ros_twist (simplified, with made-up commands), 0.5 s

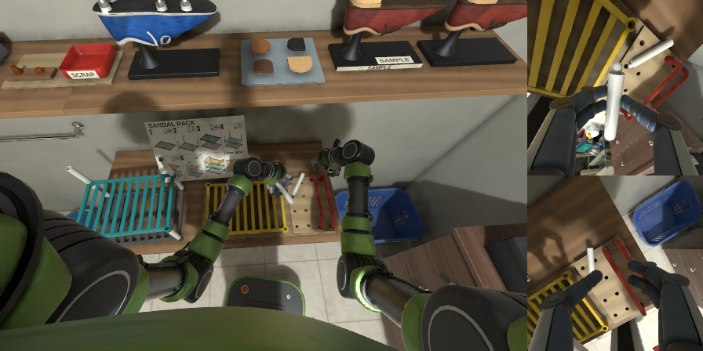R 598 -161 199, 23 -7 -97, -25 -97 1, 35, tips 0 -26 146, 12 25 146, -12 25 146. L 506 -6 164, 0 -31 -95, 62 -75 24, 12, tips 0 13 143, 12 -16 146, -12 -16 146. Base. Camera 99 10 984, 48 7 -87, 15 -99 0

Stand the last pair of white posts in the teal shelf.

right_twist: {linear: {x: 0.000, y: 0.001, z: 0.000}, angular: {x: 0.00, y: 0.00, z: 0.00}}
right_gripper: {position: 0.035}
right_thumb: {thumb_x: 0.000, thumb_y: 0.000, thumb_z: 0.000}
right_index: {index_x: 0.000, index_y: 0.000, index_z: 0.000}
right_middle: {middle_x: 0.000, middle_y: 0.000, middle_z: 0.000}
left_twist: {linear: {x: 0.008, y: 0.149, z: 0.056}, angular: {x: -0.51, y: 0.06, z: 0.45}}
left_gripper: {position: 0.000}
left_thumb: {thumb_x: 0.000, thumb_y: 0.000, thumb_z: 0.000}
left_index: {index_x: 0.000, index_y: 0.000, index_z: 0.000}
left_middle: {middle_x: 0.000, middle_y: 0.002, middle_z: -0.002}
cmd_vel: {linear: {x: 0.000, y: 0.000}, angular: {z: 0.000}}
